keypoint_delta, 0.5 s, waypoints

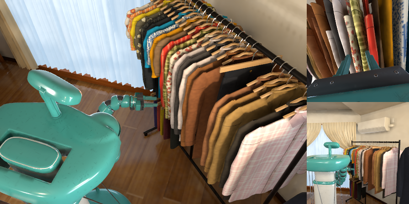R -37 1246 1109, 98 18 10, -11 3 99, 45. Camera 2213, -3 75 66, 100 4 0

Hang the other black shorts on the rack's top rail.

R480697534507473539488472535
